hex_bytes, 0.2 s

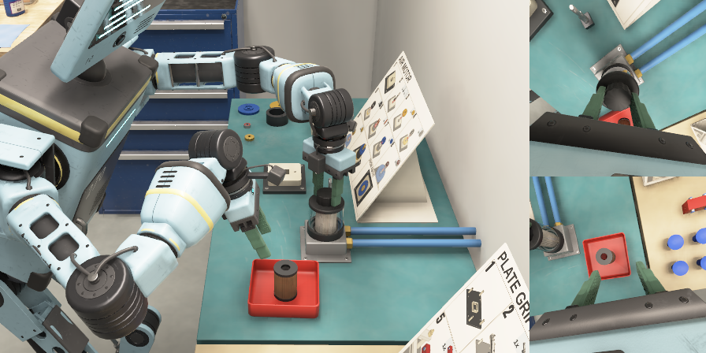R -12 750 970, 38 93 0, -1 1 -100, 63. L 124 788 1174, 0 100 1, 64 1 -76, 43. Base. Camera 925, -1 53 85, 100 1 0

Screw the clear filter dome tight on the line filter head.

8008008008008008006C68018058027FF818CECBA7800800800
